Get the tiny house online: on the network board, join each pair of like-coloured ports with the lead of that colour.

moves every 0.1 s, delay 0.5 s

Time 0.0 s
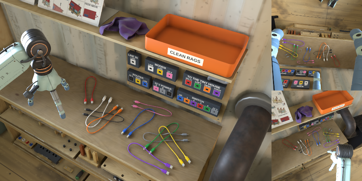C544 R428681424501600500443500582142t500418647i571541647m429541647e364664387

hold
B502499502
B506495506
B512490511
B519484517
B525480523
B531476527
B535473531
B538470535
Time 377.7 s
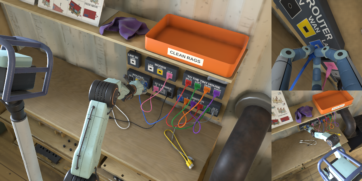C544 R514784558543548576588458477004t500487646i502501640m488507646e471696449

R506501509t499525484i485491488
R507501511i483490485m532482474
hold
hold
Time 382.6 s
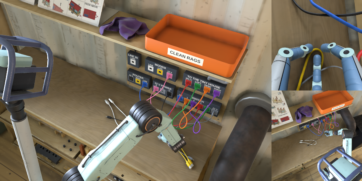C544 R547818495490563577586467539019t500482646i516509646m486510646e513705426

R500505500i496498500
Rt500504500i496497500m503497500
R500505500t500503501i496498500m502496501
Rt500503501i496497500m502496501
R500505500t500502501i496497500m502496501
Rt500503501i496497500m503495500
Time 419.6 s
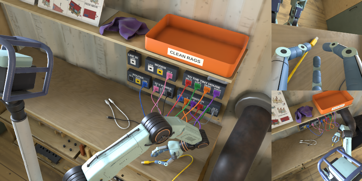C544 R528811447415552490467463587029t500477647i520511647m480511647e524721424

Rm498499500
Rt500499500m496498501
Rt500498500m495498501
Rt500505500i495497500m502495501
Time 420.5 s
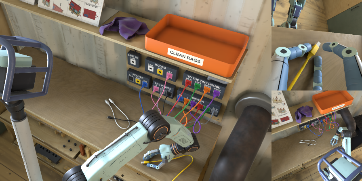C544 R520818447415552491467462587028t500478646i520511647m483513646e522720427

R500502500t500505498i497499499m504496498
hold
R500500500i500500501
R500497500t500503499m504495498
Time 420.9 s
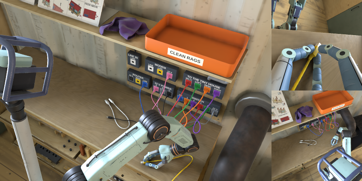C544 R519818446415552490467462587011t500486647i510506646m488508647e522720427

R500495500
hold
hold
hold
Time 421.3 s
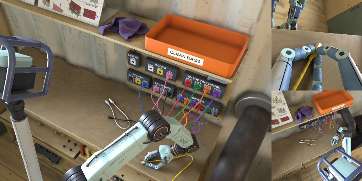C544 R519818446415552490467462587007t500487646i507504644m489508646e522720427

Rt500505498i499499499m504494497
Rm505493497
hold
Ri499499500
hold
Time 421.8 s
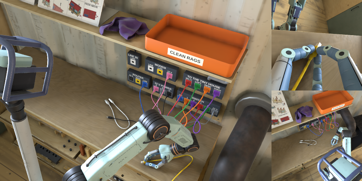C544 R519817446415552490467463587007t500486646i507504644m490508646e522719426

hold
R499491504t500506497m505493496
R496481509
R490472514i499500499
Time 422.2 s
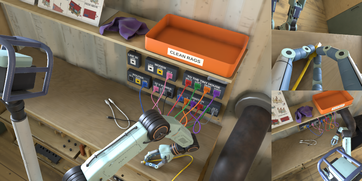C544 R519817446415552490467462587006t500486646i506504643m490508647e522719426

R484467516501501500500
R480467519503503499500t500507497i498499498m507492495
R478471522506506498500t500508496i497498498m508490494
R482479519511511496500t500507497i498499499m507491495
R486485515515516494500t500508497i497498499m508491495
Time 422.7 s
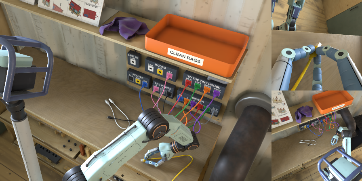C544 R518813448415552490467463587006t500487646i506503643m490508646e520716427

R489488513516518492500t500509496i496497498m510490494
R489490514515519492500t500511495i495496497m512489492
R489491515513519491500t500512494i494496496m513488491
R489492516512519490500t500512493i493496495m514487490
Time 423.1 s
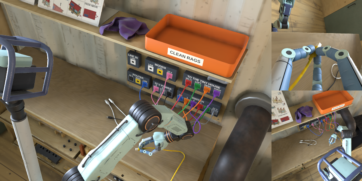C544 R510800456416554497470459586005t500487646i505503642m489508646e512703427

R489492517511519488500
R489493518510519487500i494496496
R488493521509519486500
R488493524508518485500t500511495i497497498m513488491
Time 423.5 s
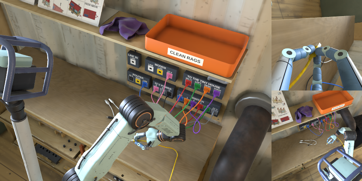C544 R504794464426560530486442580004t500487646i504502643m489507646e503690419

R489493525507517486500t500512494i495496497m514487490
R490494526506516487500
R491495527505514488500
R491496528505512490500
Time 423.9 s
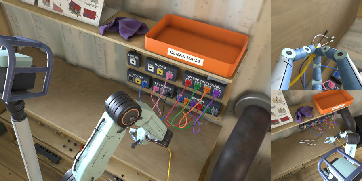C544 R500791472449563559497430571003t500488646i503502642m489507646e491679413

R492496528506512492500
R494497527506512493500
R495498528506512494500
R495498528506512494500
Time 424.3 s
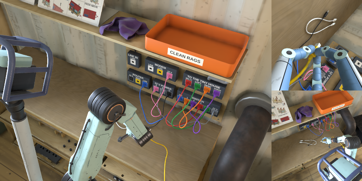C544 R496788484481563575499423564003t500487646i503502642m489507646e478672411

R495499529506512492500t500511494i498498498m513488490
R496499529507513491500t500512493i496497497m515487489
R497500530507514489500t500511494i498497498m513488490
R498500531507515487500t500512494i496497498m514487490
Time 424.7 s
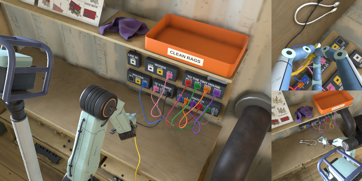C544 R493786496503558582500418558003t500487646i503502642m489507646e471672415

R498501531506516485500
R499502531506517483500
R499502530506518483500t500513493
R500502529506519484500
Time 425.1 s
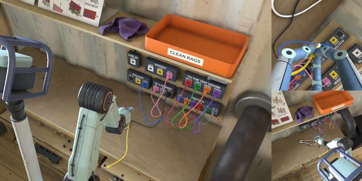C544 R491786509523548584500413550003t500487646i503502642m489507646e467675424

R500502528506519485500
R501503527506519486500
R502503526507519489500
R502503526507517492500
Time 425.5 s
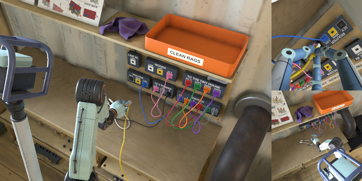C544 R491785522551532579492410542003t500487646i503501642m489506646e460685441

R504502533505511495500t500511495i499498499m512488491
R508503540t500509495i501499500m510489492
R511502540t500510495
R511501536t500512494i499499499m512488491
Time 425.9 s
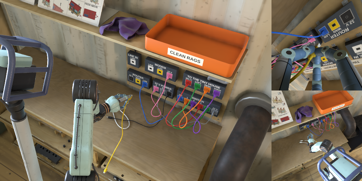C544 R492786534577512563483409538003t500487646i503501642m489506646e450701456

R510501528t500513493i497498498m513487490
R509501521500499500500i496497497m514486489
R506499512t500511494i499499499m512488491
Rt500509496i502500501m510489493
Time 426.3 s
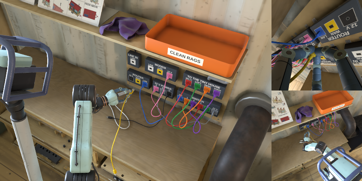C544 R494787548587501549482408535004t500487646i504501642m489506646e447717466

hold
R500500500t500510495
hold
hold
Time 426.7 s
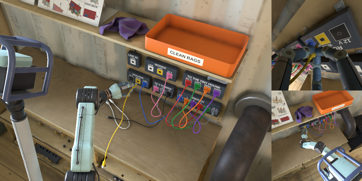C544 R498787561587501548482408535004t500487646i504501642m489506646e449726469

hold
R502501505497499498500t500508496i501501501m509490494
R503502509493498496500m508490494
R503501507t500507497i497500499m508491495
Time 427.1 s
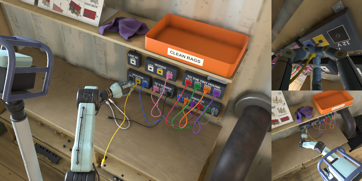C544 R499787562587501549482408535005t500487646i505501643m489507646e450726469

R502500503t500504498i500502500m505495497
R502499501
R503499501t500506497i502501501m506493496
R503499502t500507497i499499499m508493495
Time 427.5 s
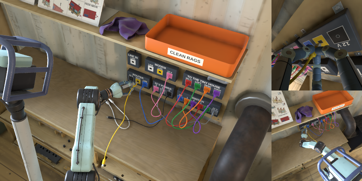C544 R499787563587501550480409536005t500487646i505502643m489507646e450727469

R503500502t500508496i497498498m509492494
R503500502t500509496i496498497m510491494
R504500503i496498498m510490493
Ri496498498m511490493
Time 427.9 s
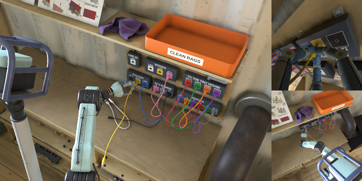C544 R500787564586501550478411540006t500486646i505503643m489507646e450728470

R504500504
hold
R504500505t499509496i497498498
hold
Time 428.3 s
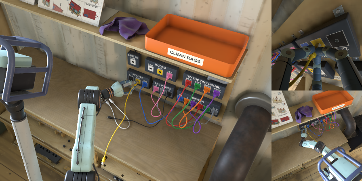C544 R500787564586501550478411540005t500487645i505503643m489507646e451727470

R505500504
hold
hold
R502501502
